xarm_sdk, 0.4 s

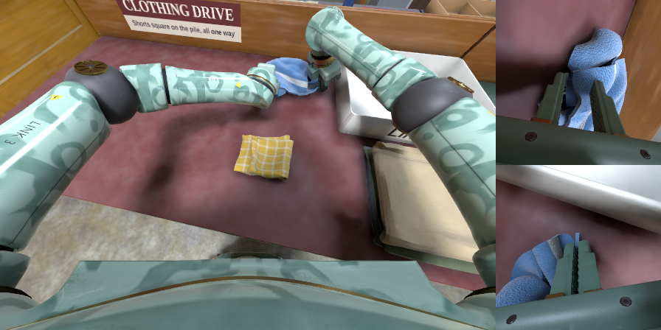R 720 -267 17, 20 -39 -90, -94 -34 -6, 3. L 704 -65 35, 82 -19 -54, 53 -12 84, 29. Base. Head 0 62. Camera 197 0 405, 47 0 -88, 0 -100 0
right.set_servo_cartesian([719.7, -267.0, 17.3, -176.2, -25.6, -71.7])
right.set_gripper_position(27)
left.set_servo_cartesian([704.4, -64.5, 35.0, 122.8, -0.1, 77.0])
left.set_gripper_position(224)
base.move(0.0, 0.0, 0.0)
head.move(0.0, 62.1)

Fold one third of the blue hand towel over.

right.set_servo_cartesian([720.1, -267.2, 12.7, -176.5, -25.4, -71.5])
right.set_gripper_position(24)
left.set_servo_cartesian([713.1, -67.0, 34.2, 120.2, -0.2, 77.0])
left.set_gripper_position(278)
base.move(-0.1, -0.1, 0.0)
